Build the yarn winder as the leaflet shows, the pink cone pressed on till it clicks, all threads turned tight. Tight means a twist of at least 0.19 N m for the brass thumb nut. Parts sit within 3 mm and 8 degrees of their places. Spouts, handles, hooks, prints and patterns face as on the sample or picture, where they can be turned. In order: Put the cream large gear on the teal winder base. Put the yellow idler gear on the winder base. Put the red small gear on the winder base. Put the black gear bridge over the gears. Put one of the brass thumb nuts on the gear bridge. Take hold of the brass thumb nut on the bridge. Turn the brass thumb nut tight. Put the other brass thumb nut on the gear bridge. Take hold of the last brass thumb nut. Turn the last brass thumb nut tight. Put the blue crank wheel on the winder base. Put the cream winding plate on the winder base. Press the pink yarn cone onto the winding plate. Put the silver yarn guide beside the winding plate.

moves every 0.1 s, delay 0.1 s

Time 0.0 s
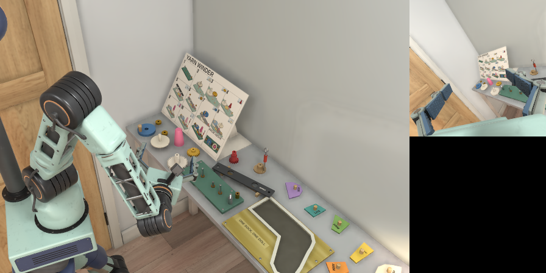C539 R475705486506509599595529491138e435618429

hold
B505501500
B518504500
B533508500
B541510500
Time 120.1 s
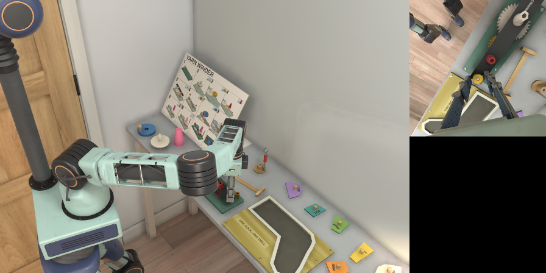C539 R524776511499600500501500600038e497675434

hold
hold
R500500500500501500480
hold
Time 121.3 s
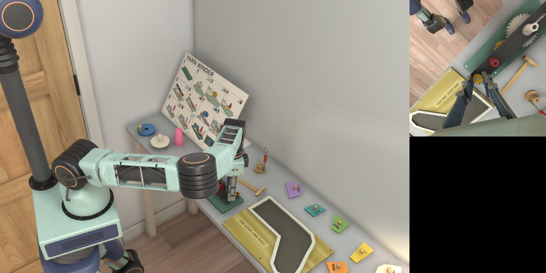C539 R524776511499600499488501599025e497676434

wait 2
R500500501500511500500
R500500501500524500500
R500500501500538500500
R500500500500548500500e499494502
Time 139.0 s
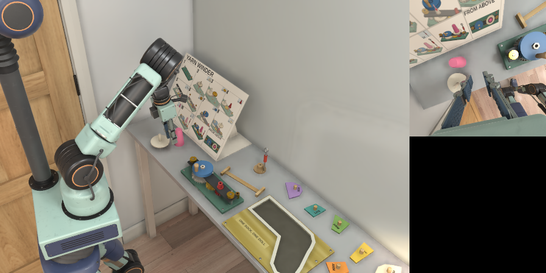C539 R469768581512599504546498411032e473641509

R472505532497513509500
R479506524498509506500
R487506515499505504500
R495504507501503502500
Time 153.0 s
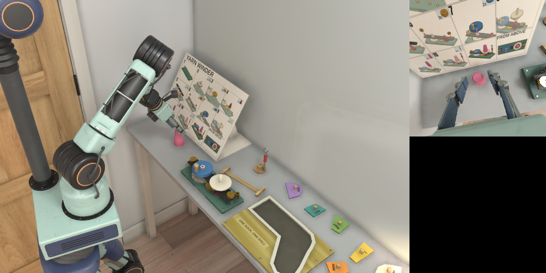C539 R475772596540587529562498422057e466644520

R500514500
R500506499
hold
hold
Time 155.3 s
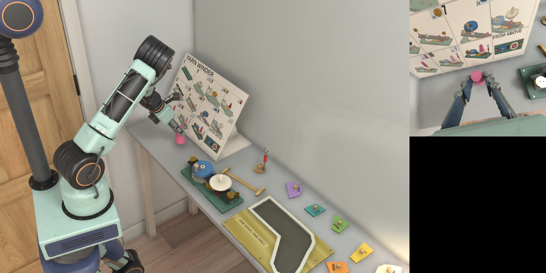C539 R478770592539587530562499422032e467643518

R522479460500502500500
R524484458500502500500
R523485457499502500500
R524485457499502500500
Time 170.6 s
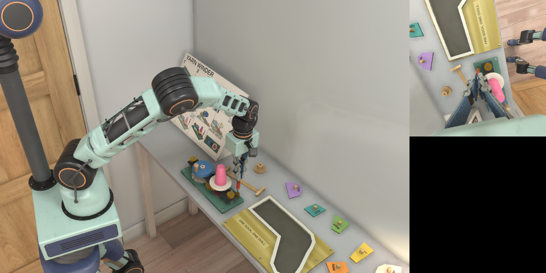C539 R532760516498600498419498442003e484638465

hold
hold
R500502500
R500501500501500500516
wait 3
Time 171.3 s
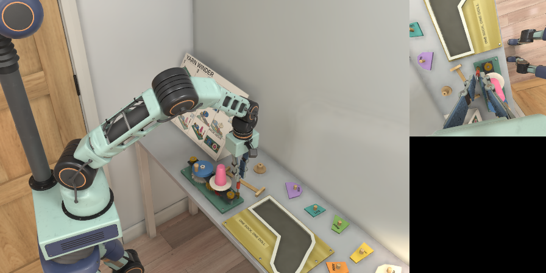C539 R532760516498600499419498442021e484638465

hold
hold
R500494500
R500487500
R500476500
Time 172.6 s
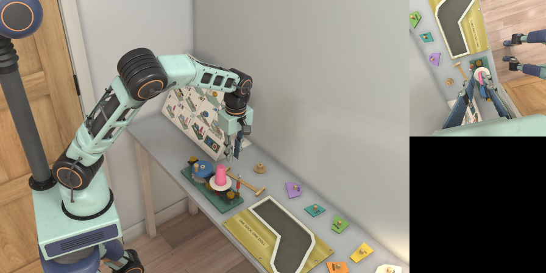C539 R524733511499600500418499442022e467623460

hold
hold
R500500500499500500500
hold
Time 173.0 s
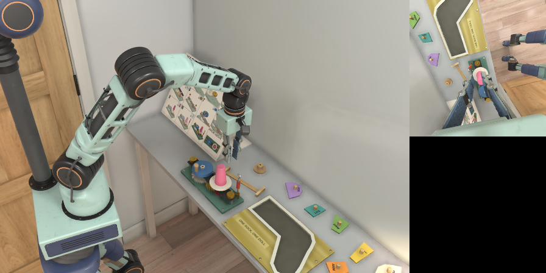C539 R524732510498600499418498442022e465622460

hold
hold
hold
hold
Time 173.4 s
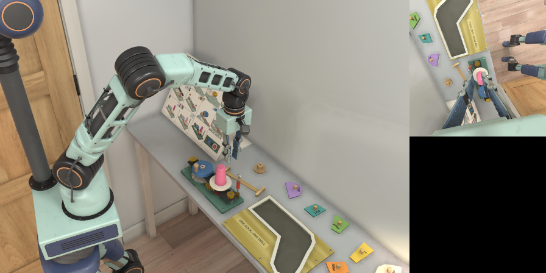C539 R524732510498600499418498442022e465622460

hold
hold
hold
hold
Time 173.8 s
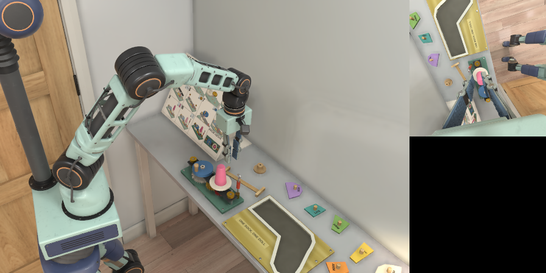C539 R524732510498600499418498442022e465622460

done
